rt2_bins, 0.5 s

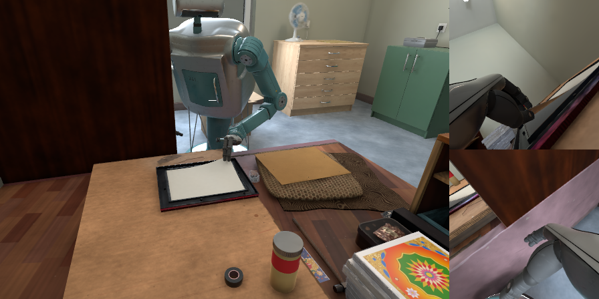R 308 -102 30, -20 81 -54, 91 -4 -40, 96, tips 15 -12 123, 21 106 124, 4 106 125. L 480 286 110, 77 24 -59, -57 -18 -81, 4, tips 15 -37 124, 21 -55 125, 4 -57 125. Camera 1338 709 616, -80 -41 -44, -46 89 2

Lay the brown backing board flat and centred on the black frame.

0 128 128 128 128 128 128 0 128 128 128 128 128 128 128 128 128 122 125 129 121 153 128 190 128 138 128 128 120 128 128 118 128
